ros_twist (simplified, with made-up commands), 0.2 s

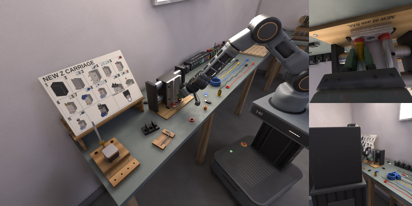R 465 -391 79, 22 -62 -76, 94 34 0, 22. Base. Camera 921 276 637, -29 -74 -61, -90 42 -8

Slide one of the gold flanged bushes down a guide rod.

twist: {linear: {x: 0.004, y: -0.003, z: 0.002}, angular: {x: 0.00, y: 0.00, z: 0.00}}
gripper: {position: 0.037}
cmd_vel: {linear: {x: 0.000, y: 0.000}, angular: {z: 0.00}}
